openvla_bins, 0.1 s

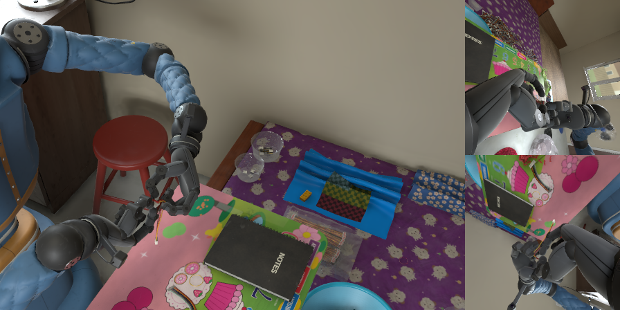R -155 94 993, 58 -64 51, -6 59 80, 0, tips 18 37 108, 25 54 109, 6 45 63, -14 43 56. L -147 94 992, -67 52 -53, -65 -76 7, 7, tips 17 -30 107, 25 -63 109, 6 -44 75, -13 -40 67. Camera 1254, 4 -69 -72

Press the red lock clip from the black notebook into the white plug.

128 128 128 128 128 128 0 127 128 128 128 128 128 128 128 128 128 128 128 127 128 128 141 117 140 17 128 128 128 128 128 128 128 128 128 128 128 128
